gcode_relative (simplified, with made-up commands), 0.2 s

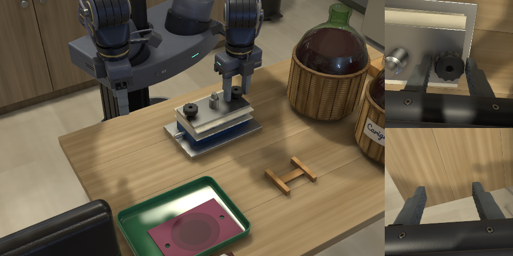R 434 -430 181, 0 0 -100, 90 -45 0, 61. L 524 -138 100, 0 0 -100, 23 97 0, 44. Camera 1163 -922 835, -54 53 -65, 70 71 0

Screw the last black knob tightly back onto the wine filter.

T2 G91 G1 X0.2 Y-0.7 Z0.3 A0.1 B0.0 C23.8 S44.1
